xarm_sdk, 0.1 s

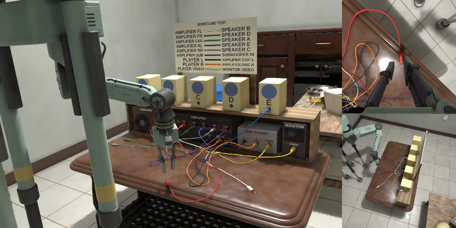R 503 -85 76, 3 2 -100, -59 81 0, 23. Base. Camera -380 -588 562, 85 45 -28, 45 -89 -8
arm.set_servo_cartesian([502.9, -85.1, 75.8, -179.9, 2.2, -144.1])
arm.set_gripper_position(160)
base.move(0.0, 0.0, 0.0)

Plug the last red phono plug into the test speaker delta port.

arm.set_servo_cartesian([498.9, -85.1, 63.3, -179.9, 2.2, -141.8])
